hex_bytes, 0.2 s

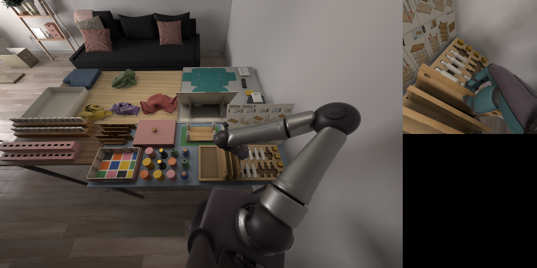R 206 706 315, 0 100 4, 100 -1 1, 3, tips 16 37 124, 24 55 126, 7 56 125, -10 42 57, -21 38 54. Camera 868, 0 84 54, 100 0 0

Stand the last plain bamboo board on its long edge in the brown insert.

7E87FA8407E0836837FFF800800800800800800800800800800800800800800800
